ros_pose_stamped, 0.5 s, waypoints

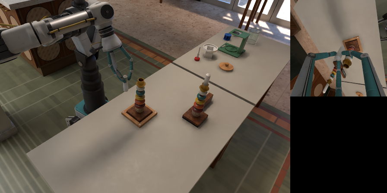R 465 -211 290, 42 -2 -91, -42 88 -21, 18, tips 0 -14 198, 15 9 199, -12 7 199. Base. Camera 912 -789 864, -37 63 -68, 84 54 5
pose: {position: {x: 0.4648, y: -0.2107, z: 0.2899}, orientation: {x: -0.237, y: 0.947, z: -0.061, w: 0.206}}
gripper: {position: 0.0180}
thumb: {thumb_x: 0.0000, thumb_y: -0.0141, thumb_z: 0.1984}
index: {index_x: 0.0150, index_y: 0.0093, index_z: 0.1992}
middle: {middle_x: -0.0124, middle_y: 0.0073, middle_z: 0.1992}
base: {forward: 0.0000, left: 0.0000, turn_left: 0.000}

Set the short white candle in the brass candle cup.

pose: {position: {x: 0.4961, y: -0.1263, z: 0.3239}, orientation: {x: -0.333, y: 0.918, z: -0.037, w: 0.210}}
gripper: {position: 0.0033}
thumb: {thumb_x: 0.0000, thumb_y: -0.0052, thumb_z: 0.1960}
index: {index_x: 0.0014, index_y: 0.0019, index_z: 0.1942}
middle: {middle_x: 0.0005, middle_y: -0.0010, middle_z: 0.1943}
base: {forward: 0.0000, left: 0.0003, turn_left: 0.000}
